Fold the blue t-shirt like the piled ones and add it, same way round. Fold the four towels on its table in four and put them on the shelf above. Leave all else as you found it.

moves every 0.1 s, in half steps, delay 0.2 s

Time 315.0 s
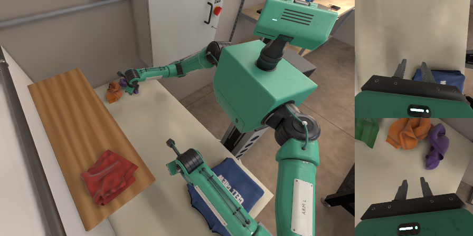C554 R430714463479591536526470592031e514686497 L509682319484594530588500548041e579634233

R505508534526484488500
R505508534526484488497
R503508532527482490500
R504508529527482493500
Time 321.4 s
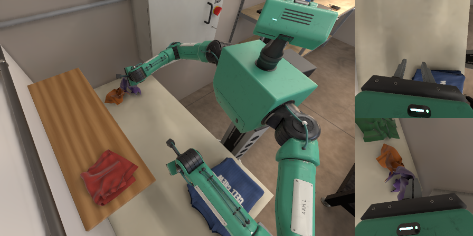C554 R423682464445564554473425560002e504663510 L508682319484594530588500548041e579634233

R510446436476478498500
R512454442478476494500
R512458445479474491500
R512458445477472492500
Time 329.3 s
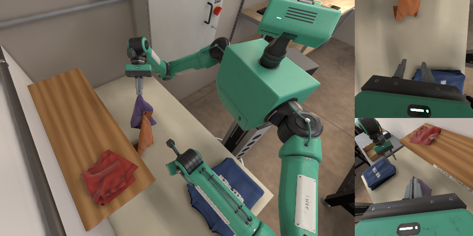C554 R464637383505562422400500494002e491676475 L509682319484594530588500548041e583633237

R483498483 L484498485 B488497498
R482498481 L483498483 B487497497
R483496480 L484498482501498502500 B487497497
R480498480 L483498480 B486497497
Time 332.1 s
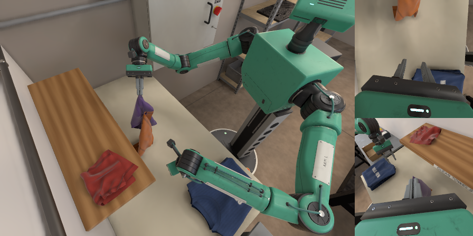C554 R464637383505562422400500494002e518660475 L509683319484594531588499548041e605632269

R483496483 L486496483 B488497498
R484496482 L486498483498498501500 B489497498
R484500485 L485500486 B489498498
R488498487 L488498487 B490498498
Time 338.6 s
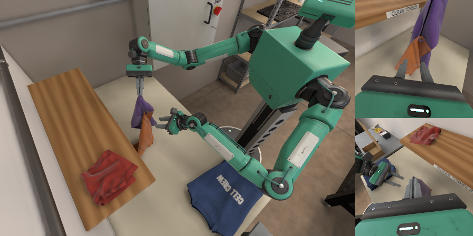C554 R464637383505562421400500494002e527652474 L485672369419553527532500595035e599654294

L503498498500498500497
hold
L503498500
hold
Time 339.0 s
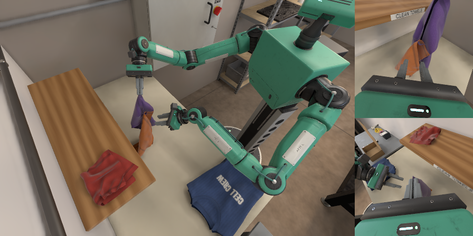C554 R464637383505561421400500494002e527652474 L484670371417553519523500597032e596655298

hold
L496498505500488503500
L490498507500478503500
L488498511501472502500
L489498508501472502497
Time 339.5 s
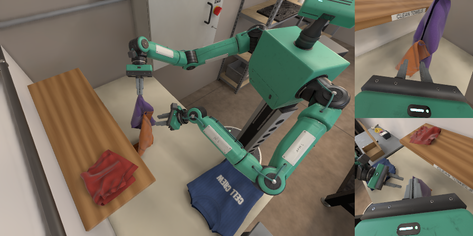C554 R464637383505562421400500494002e527652474 L483670371416552515517500599032e595658301

L489498508500472503500
L489498505500472503500
L489498508500472503500
L490498510500472503500e468502548
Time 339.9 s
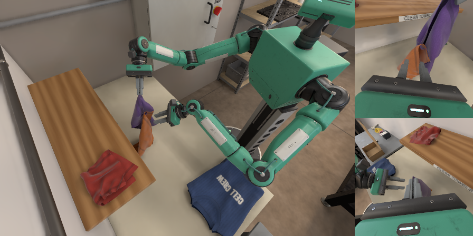C554 R464637384505561421400500494002e527652474 L480670373414551499499500600029e591661307

L489498508498472501500
L490496507498474501500
L496496505501484502500
L501496502501494502500
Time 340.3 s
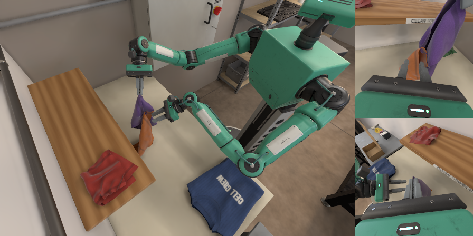C554 R464637384505561421400500494002e527652474 L477670374416550479476500597029e583662319

L503498498
hold
hold
hold
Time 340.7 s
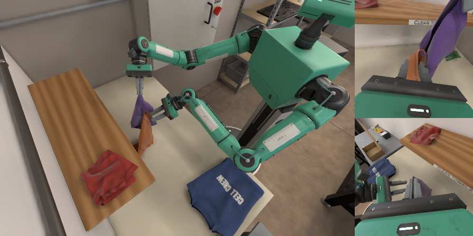C554 R464637384505561421400500494002e527652474 L476670375417549475471500596029e583662321

hold
L502498499
hold
hold
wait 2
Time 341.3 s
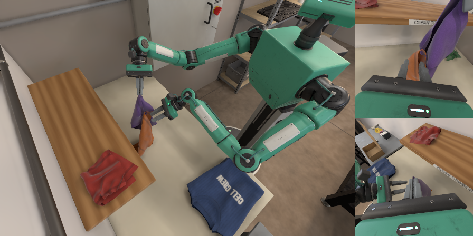C554 R464637384505561421400500494002e527652474 L476670375417549475472500596029e583662320

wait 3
L496502501
L488504501499500498500
L487506499
L486506498500498500500
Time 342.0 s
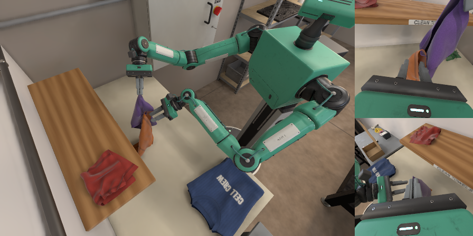C554 R464637384505561421400500494002e527652474 L475671375417550475472500596029e582662321

L488508497500492500500
L489508495500486500500
L490508493500480500500
L490508493500476500500
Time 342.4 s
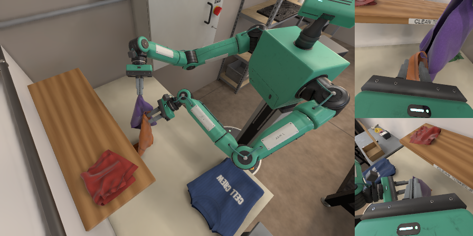C554 R464637384505561421400500494002e527652474 L471673374419550471466500594029e580662325

L490508493500476500500
L491506491500478500500
L498502494500486500500
hold
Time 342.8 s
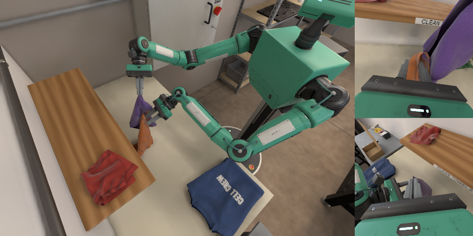C554 R464637384505561421400500494002e527652474 L469675372425550457451500587029e577662333

hold
L502498499
hold
L503498500
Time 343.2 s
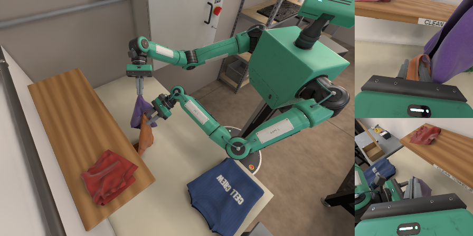C554 R464637384505561421400500494002e527652474 L469675372426550455449501586029e577662334

L503498500501500502492
hold
hold
hold
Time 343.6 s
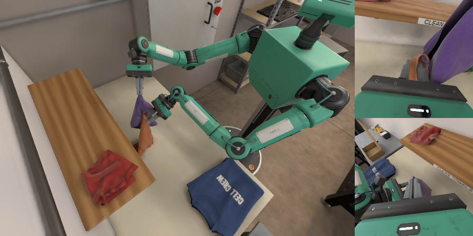C554 R464637384505561421400500494002e527652474 L468676372426550456449500586021e577662334

L504498499500500500493
hold
L503498500500500500495
Le496492498
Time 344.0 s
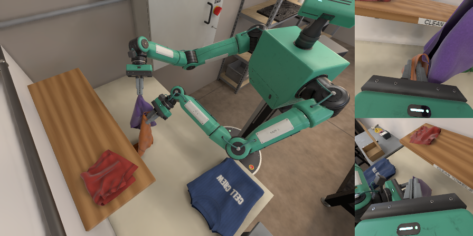C554 R464637384505561421400500494002e527652474 L469676372426550456449500586014e577663334

L502496499500500500492
L503496498
hold
hold
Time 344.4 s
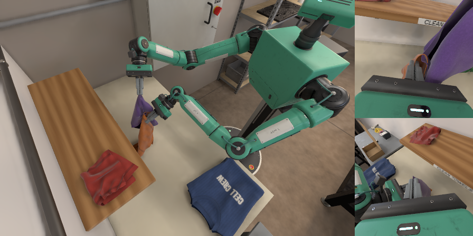C554 R464637384505561421400500494002e527652474 L468676372426550456449500586002e576661333

hold
hold
hold
hold
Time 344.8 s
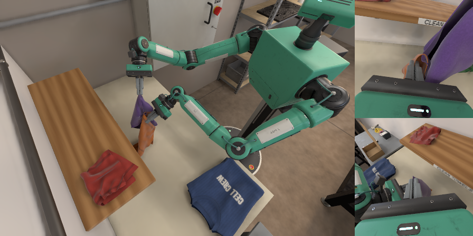C554 R464637384505561421400500494002e527652474 L469676372426550456449500586002e576662333

hold
hold
hold
hold
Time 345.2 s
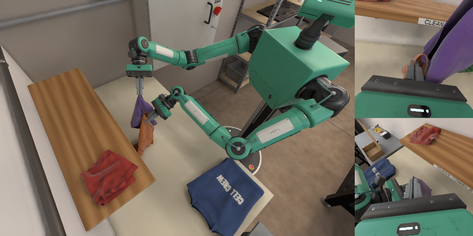C554 R464637384505561421400500494002e527652474 L469676372426550456449500586002e576662333

hold
hold
hold
hold
hold
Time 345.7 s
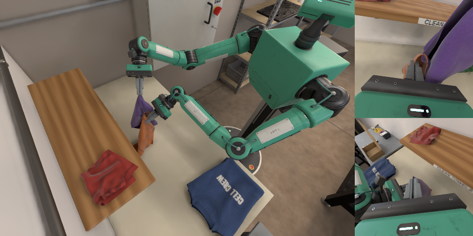C554 R464637384505561421400500494002e527652474 L469676372426550456449500586002e576662333

hold
hold
hold
R503502500 L505498496
R504506502 L506498495
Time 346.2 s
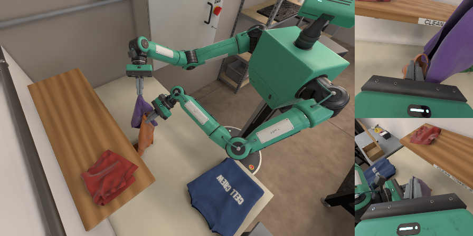C554 R464637384505561421400500494002e527652474 L469676372426550456449500586002e576662333

R502508503 L507498493
R502508503 L507498493
R502510503 L509498491
R504508505 L509498491
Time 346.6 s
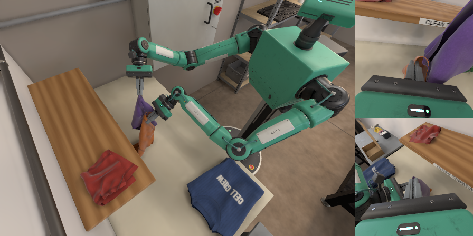C554 R464639384505561421400500494002e527653475 L469676371426550456449500586002e577662332

R504508505 L507498493
R502508503 L508496494
R501508504 L508496494
R501508504 L509498491
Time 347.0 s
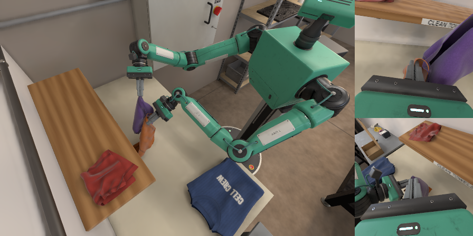C554 R464641385505561421400500494002e528654476 L471676370426550456449500586002e578662330

R502508506 L509498491
R504508505 L509498491
R502508506 L509496491
R502508506 L509498491
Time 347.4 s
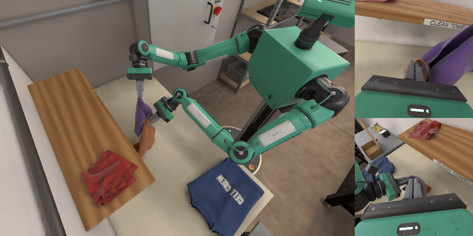C554 R464643387505561421400500494002e528656477 L472676368426550456449500586002e579663329

R502506506 L509498491
R501506504 L510498490
R500506507 L510496490
R500506507 L510498490
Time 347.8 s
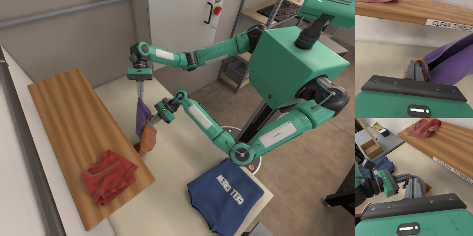C554 R463645388505561421400500494002e528657478 L473676366426550456449500586002e580664327

R500506507 L510498490
R500506507 L510498490
R500506507 L509498491
R502504506 L510498490
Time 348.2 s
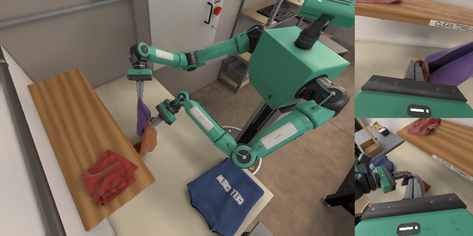C554 R463647389505561421400500494002e529658479 L475675364426550456449500586002e581664325

R502504506 L510498490
R500504507 L510498490
R500504507 L510498490
R501502509 L510498490
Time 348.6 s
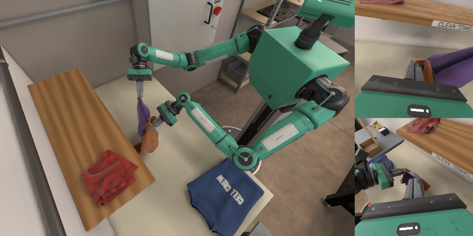C554 R462649391505561421400500494002e529658480 L476675362426550456449500586002e583665323

R500502510 L509498489
R498502511 L511500487
R497500512 L511500487
R497498512 L511500485e503496488
